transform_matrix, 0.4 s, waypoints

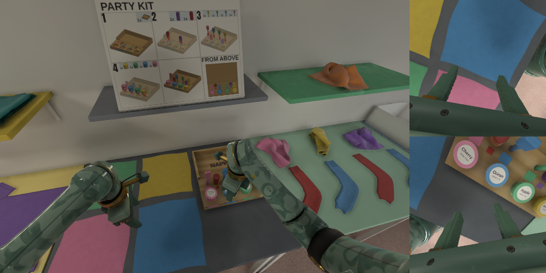R 399 -185 155, 1 -1 -100, 70 -72 1, 51. L 384 150 173, 2 -16 -99, -99 -16 0, 65. Base. Head -12 42. Camera 116 -17 709, 73 -16 -67, -21 -98 0
right matrix: 0.715 0.699 0.009 0.399 0.699 -0.715 -0.009 -0.185 0.000 0.013 -1.000 0.155; gripper: 0.051
left matrix: 0.161 -0.987 0.025 0.384 -0.973 -0.163 -0.161 0.150 0.163 0.002 -0.987 0.173; gripper: 0.065
base: 0.000 0.000 0.000
head: -0.211 0.733

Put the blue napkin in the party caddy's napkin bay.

right matrix: 0.508 0.861 0.013 0.389 0.862 -0.508 -0.003 -0.131 0.004 0.012 -1.000 0.163; gripper: 0.047
left matrix: 0.108 -0.994 0.014 0.378 -0.989 -0.108 -0.105 0.158 0.106 -0.002 -0.994 0.173; gripper: 0.057
